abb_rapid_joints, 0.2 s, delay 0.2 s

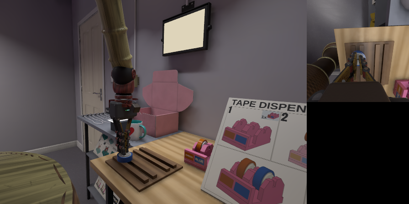R joints -33 15 40 98 0 26 -56, 439 269 61, 0 0 -100, 100 -2 0, 6. Torso joints 301. Base. Camera 131 -220 308, 68 73 -12, 73 -68 2
MoveAbsJ [-33.2,15.0,40.1,98.5,0.3,26.4,-56.0], vmax, fine, tool0;
g_MoveTo 6.5;
Set_torso [301.0];
Set_base [0.0,0.0,0.0];

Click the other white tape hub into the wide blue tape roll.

MoveAbsJ [-33.1,13.5,39.8,99.4,0.4,27.1,-56.1], vmax, fine, tool0;
g_MoveTo 0.4;
